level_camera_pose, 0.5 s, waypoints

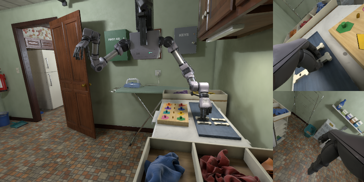R -396 -28 1097, 0 100 0, -25 0 -97, 96, tips 15 -12 123, 26 105 124, 5 106 125, -16 106 122, -40 102 103. L 451 427 930, 0 100 -1, 28 1 96, 11, tips 14 -33 124, 22 -59 125, 5 -59 125, -11 -40 62, -27 -38 56. Base. Camera 460, -1 22 97, 100 5 0
R401493524500600500475500403096t500500500i500500500m500500500r500500500l500500500 L613607482500600499528501596011t500500500i500500500m500500500r500500500l500500500 B500500500

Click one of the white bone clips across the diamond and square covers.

L595595491500600498531502595000t506462480i498521491m500519490r500499494l500499496
